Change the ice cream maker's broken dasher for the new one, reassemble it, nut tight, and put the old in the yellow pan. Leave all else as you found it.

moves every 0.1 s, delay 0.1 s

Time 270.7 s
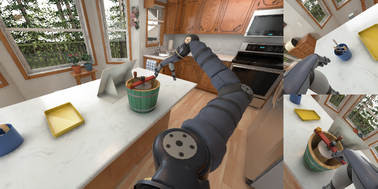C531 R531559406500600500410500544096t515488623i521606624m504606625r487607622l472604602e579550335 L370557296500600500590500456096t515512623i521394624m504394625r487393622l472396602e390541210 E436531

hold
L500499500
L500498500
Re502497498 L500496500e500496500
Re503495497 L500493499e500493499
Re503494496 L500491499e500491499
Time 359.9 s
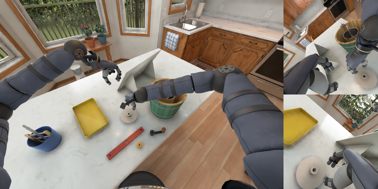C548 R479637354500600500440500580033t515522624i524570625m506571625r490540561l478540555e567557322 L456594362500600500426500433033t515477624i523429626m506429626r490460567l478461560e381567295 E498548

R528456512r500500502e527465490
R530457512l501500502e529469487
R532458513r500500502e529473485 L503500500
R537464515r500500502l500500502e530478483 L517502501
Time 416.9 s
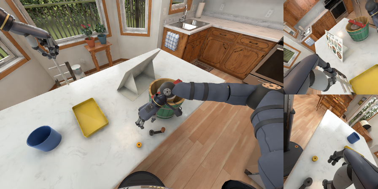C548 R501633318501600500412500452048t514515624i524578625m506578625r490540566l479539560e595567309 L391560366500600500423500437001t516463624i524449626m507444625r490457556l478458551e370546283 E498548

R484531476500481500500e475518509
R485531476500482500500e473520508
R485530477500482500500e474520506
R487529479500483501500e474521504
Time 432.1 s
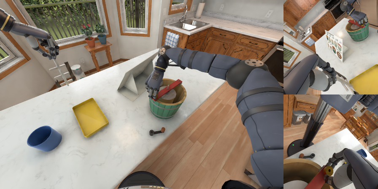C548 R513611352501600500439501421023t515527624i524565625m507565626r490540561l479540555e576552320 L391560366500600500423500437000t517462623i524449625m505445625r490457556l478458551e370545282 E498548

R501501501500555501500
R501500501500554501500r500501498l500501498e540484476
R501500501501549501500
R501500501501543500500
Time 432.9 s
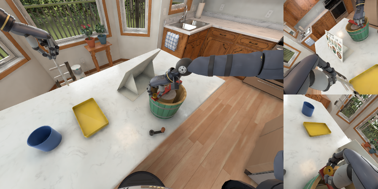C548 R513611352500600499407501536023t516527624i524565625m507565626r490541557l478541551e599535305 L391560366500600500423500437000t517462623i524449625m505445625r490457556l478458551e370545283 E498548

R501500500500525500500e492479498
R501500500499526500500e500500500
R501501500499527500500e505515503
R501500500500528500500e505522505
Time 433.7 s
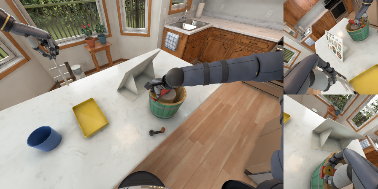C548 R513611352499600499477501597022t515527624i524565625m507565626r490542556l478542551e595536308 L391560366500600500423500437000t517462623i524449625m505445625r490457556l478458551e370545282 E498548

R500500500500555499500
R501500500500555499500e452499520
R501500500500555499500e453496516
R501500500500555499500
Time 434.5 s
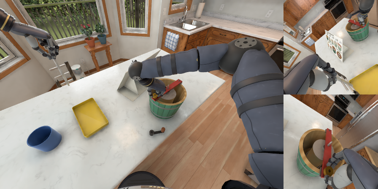C548 R513611352500600501596500528022t514527624i524564625m507565626r490542556l478542551e561537321 L391560366500600500423500437000t518462624i525450626m506445625r490457556l478458551e370545282 E498548

R501499500499506500500
hold
hold
R500500500500499500500t502510498i499496499m500494497r500501500
R500500500500497500500t500503500i500499500m500498500r500501500
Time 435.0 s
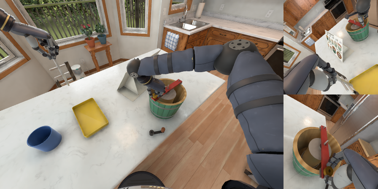C548 R513611352500600500598500517022t514527624i524564625m507565626r490542556l478542551e559539322 L391560366500600500423500437000t518462624i525450626m506445625r490457556l478458551e370545282 E498548

R500499500500486500500t500499500i500501500m500501500r500499500
R500499500500472500500t500498500i500502500m500502500r500499500
R501500500500458501500t500497500i500503500m500503500e524486493 Lt501489497i498505498
R501500499500449501500t500496500i500505500m500505500
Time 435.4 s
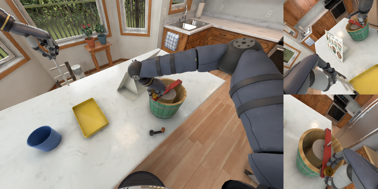C548 R513610352500600500595500532026t514525624i524565625m507566627r490542556l478542551e562537321 L391560366500600500423500437000t518462624i525450626m506445625r490457556l478458551e370545282 E498548

R501499498500446500500t500496500i500505500m500506499r500498503l500499504
R501500498500445500500t500499500m500504499r500499506l500499503e543492485
R501500499500445501500i500502500m500501499r500499505l501498506
R500500500500445501500t501501500e545499479
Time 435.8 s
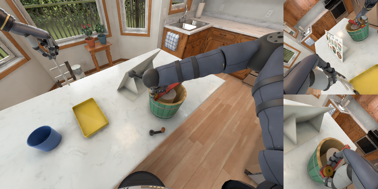C548 R513611352500600499538500592036t514521624i524571625m507572626r490540559l478541554e577532316 L391560366500600500423500437000t518462624i525450626m506445625r490457556l478458551e370545282 E498548

R500501500500447501500r500500502l500500503
R500500500500450501500r500500502l500500502e533499480
R501500500500458501500r500500502e521492484
R501499500500466501500r500500502
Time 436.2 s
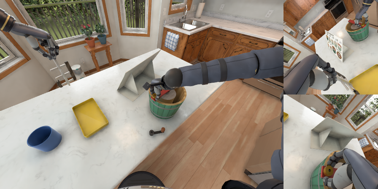C548 R513611352501600499461501592035t515522624i524572625m507572625r490540563l478540558e594532307 L391560366500600500423500437000t518462624i525450626m506445625r490457556l478458551e370545282 E498548

R500499500500471501500r500500502l500500501
R500499501500473501500
R500500501500474500500e506510499
R501500501500473500500
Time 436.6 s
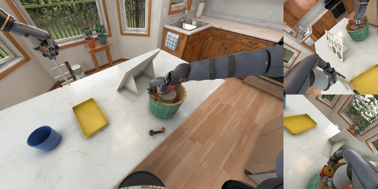C548 R513611352500600499424501565035t515522624i524572625m507572625r490540566l478539559e597529304 L391560366500600500423500437000t518462624i525450626m506445625r490457556l478458551e370545282 E498548

R501501500500473500500
R501500500500473500500
R500500500500467500500
R500500500500460501500
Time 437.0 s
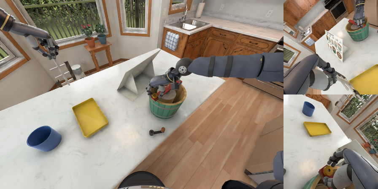C548 R513610352501600500405501531035t515522624i524572625m507572625r490540566l478539560e600539305 L391560366500600500423500437000t518462624i525450626m506445625r490457556l478458551e370545282 E498548

R500500500500455501500e480524517
R500500500500450500500
R499500500500446500500e459511524
R499501500500445500500
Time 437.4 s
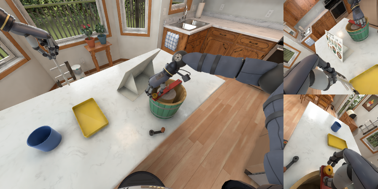C548 R513610352500600500406500466035t515522624i524572625m507572625r490540566l478539560e592550312 L391560366500600500423500437000t518462624i525450626m506445625r490457556l478458551e370545282 E498548

R499500500501445499500
R500500499501444499500e448500518
R500499500500447499500
R500499500500456498500
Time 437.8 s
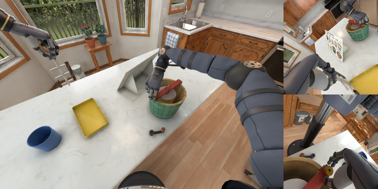C548 R513610352499600500461499408035t515522624i524572625m507572625r490540566l478539560e573552320 L391560366500600500423500437000t518462624i525450626m506445625r490457556l478458551e370545282 E498548

R500500500501467498500e474495504
R501500500501482499500
hold
hold
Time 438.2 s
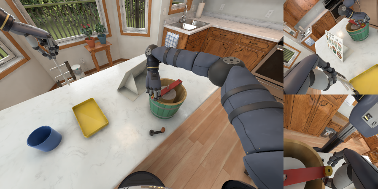C548 R513610352499600499508499400035t515522624i524572625m507572625r490540566l478539560e561551323 L391560366500600500423500437000t518462624i525450626m506445625r490457556l478458551e370545282 E498548

hold
hold
R500500501t500502500i500499500m500498500
R501501501t500505500i500495500m500495500
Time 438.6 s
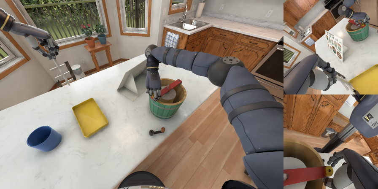C548 R513610352500600500509500400035t515522624i524572625m507572625r490540566l478539560e561551323 L391560366500600500423500437000t518462624i525450626m506445625r490457556l478458551e370545282 E498548

R501501500500501500500t500505500
Rt500505500i500495500m500495500
R501499500500501500500t500504500i500495500m499500500
R500500500500502500500t500501500i500497500
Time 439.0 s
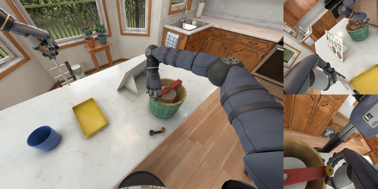C548 R513611352500600500508500400026t515527624i524567625m507568625r490540566l478539560e561552323 L391560366500600500423500437000t518462624i525450626m506445625r490457556l478458551e370545282 E498548

R500500500501503500500t500505499m500497499
R500500500500507500500t501510497i499496498m500494498r500500497l501500498
R500500500500517500500t501507498i499497499m500495499
R501500500500529500500t501508498i499496499r500500497l501500497
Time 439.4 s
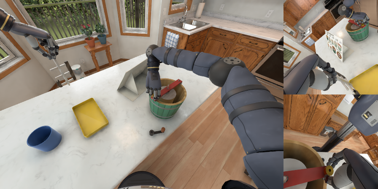C548 R513611352500600500505500400024t515528624i524566626m506567625r490540566l478539560e562552323 L391560366500600500423500437000t518462624i525450626m506445625r490457556l478458551e370545282 E498548

R501500500500541500500t501508498i499495499r500500497e533500493 Le500500500
R501500500500549500500r500500497l501500498
R500499500501553500500t501510497i499494498m500495498r500500497l500500498e549497483
R500500500501555501500t501511497m500494498r500500497l500500498
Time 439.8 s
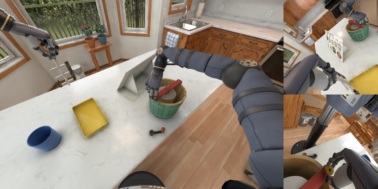C548 R513611352501600500457500410023t515529624i524566625m506567625r490540562l479539556e575553320 L391560366500600500423500437000t518462624i525450626m506445625r490457556l478458551e370545282 E498548

R500500501501555501500t501512497i499493498m500493498l500500498e547492477
R500499501500554501500m500494498r500501498l500501498
R500499501500549501500r500501498l500501498e531481479
R500499501501544501500l500501498e520472483
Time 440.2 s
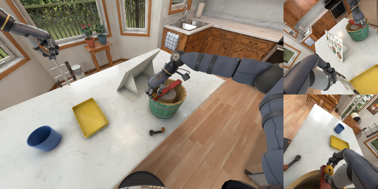C548 R513611352501600499402501478022t516529624i524566625m506566625r491540558l479540553e594550311 L391560366500600500423500437000t518462624i525450626m506445625r490457556l478458551e370545283 E498548

R500499501501539500500
R500499501501533500500r499501499l500501499e501466492
R500499502500529500500t500511497i499494498m500495498
R500499501500527500500t500509498i499495499m500496499r499502499
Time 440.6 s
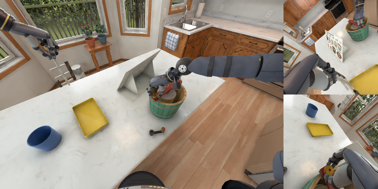C548 R513611352501600500405501530022t516529624i524566625m506566625r491541557l478541552e599537305 L391560366500600500423500437000t518462624i525450626m506445625r490457556l478458551e370545283 E498548

R500500501500527500500t500511497i499494498m500495498e495486499
R500500501500528500500e504506500
R501500501500530500500t501509498i499496499m500496499e505519503
R501499501500531500500m500497499e503524505
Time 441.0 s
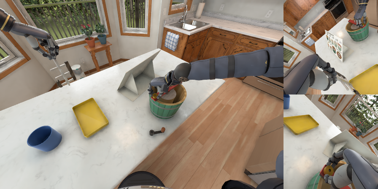C548 R513611352500600499428501569022t515528624i524565625m506566625r490543556l478542551e598531305 L391560366500600500423500437000t518462624i525450626m506445625r490457556l478458551e370545283 E498548

R501499501501537500500e495526510
R500499501501547500500
R500499502500553500500 Lt500488495i498504498
R501500502500555500500t500511497i499494498m500495498e456501524
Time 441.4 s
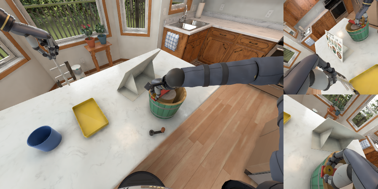C548 R513611352500600499476500597023t516528624i524566625m506566625r490543556l478542551e595540309 L391560366500600500423500437000t518462624i525450626m506445625r490457556l478458551e370545283 E498548

R501500502500555499500t500513496e453496522
R501499501500555499500t500514496e451496519
R501499501500555499500t501515496i499496499
R501499501500555499500e456496511 Lt499490497i498506498m500510495
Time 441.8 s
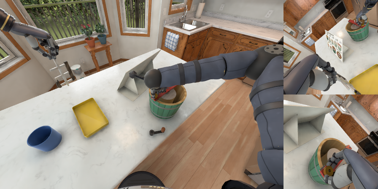C548 R513611352499600500545501589023t515527624i524564625m506565625r490543556l478542551e577540318 L391560366500600500423500437000t519461623i525448626m506445625r490457556l478458551e370545283 E498548

R502499501499549499500e458485506
R502499501499541499500
R502499500500527500500e483498502
R502499500500512500500
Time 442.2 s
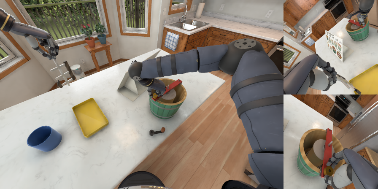C548 R513611352500600500596500528023t514527624i524565625m506566625r490543556l478542551e561539322 L391560366500600500423500437000t519462624i525449626m506446625r490457556l478458551e370545282 E498548

hold
Rt504514496i499495499
hold
Rt501507498i499498499m500498499
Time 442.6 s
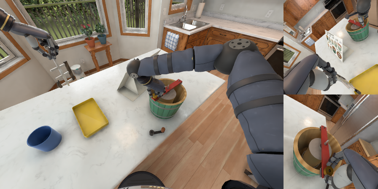C548 R513611352500600501598500518023t515528624i524565625m506566625r490543556l478542551e559538322 L391560366500600500423500437000t519462624i525449626m506446625r490457556l478458551e370545282 E498548

R502499501499499500500t499500500i500500499m500501500
R502499501499490500500t499498500i500502500m500502500
R501499500500478500500t500498500i500503500m500503500 Lt498488496
R501500499500464500500t500497500i500505501m500504500
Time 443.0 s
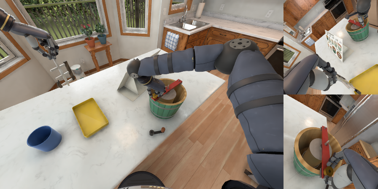C548 R513611352500600500597500523026t514525624i524565624m506567625r490543556l478542551e559538321 L391560366500600500423500437000t519462624i525449626m506446625r490457556l478458551e370545282 E498548

R501500499500452501500i500503500
R501500499500447501500t500498500e536488489
R501500499500445500500
R501500499500445500500i500501500r500498503l500499503e546492482
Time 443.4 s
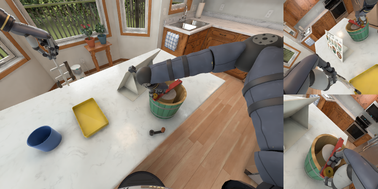C548 R513611352500600500563500577033t514522624i524569625m507571625r490543556l478542551e571534318 L391560366500600500423500437000t519462624i525449626m506446625r490457556l478458551e370545282 E498548

R501500499499445500500
R500500499499446500500i500501500m500501500r500499506l500499503
R500500499500448501500i500501500r500500504l500500503e537502479
R500500499500453501500r500499503e525493482
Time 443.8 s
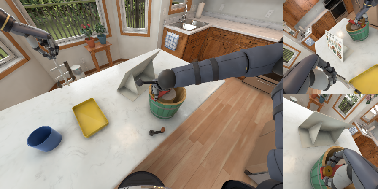C548 R513611352501600499497501600034t514522624i524570625m506571625r490541559l478541554e590533310 L391560366500600500423500437000t519462624i525449626m506446625r490457556l478458551e370545282 E498548

R500499500500462501500i500501501r500499503e512489488
R500499501500470501500l501500502
R500500501499473501500r500500502
R500500501499473501500r500500502
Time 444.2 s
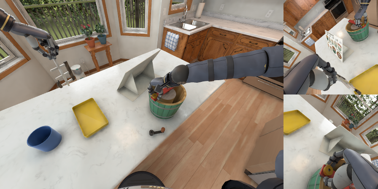C548 R513611352501600500434501575035t514522624i524572626m507572625r490540564l478541557e596529305 L391560366500600500423500437000t519462624i525449626m506446625r490457556l478458551e370545282 E498548

R500499502500473501500l500499501e510521500
R501500501501473501500
R502501500500473500500
R501500500500470500500l501500501
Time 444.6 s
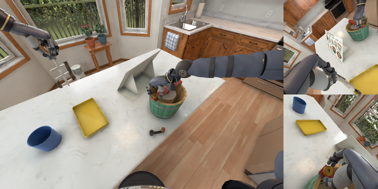C548 R513611352500600499412501548035t514522624i524572626m507572625r490540566l478540558e600536305 L391560366500600500423500437000t519462624i525449626m506446625r490457556l478458551e370545282 E498548

R500500499500464500500
R499500499500458500500l501500501e485525514
R499500500500452500500l500499501 Lt497489496i498505498
R499500501500447500500e464514522
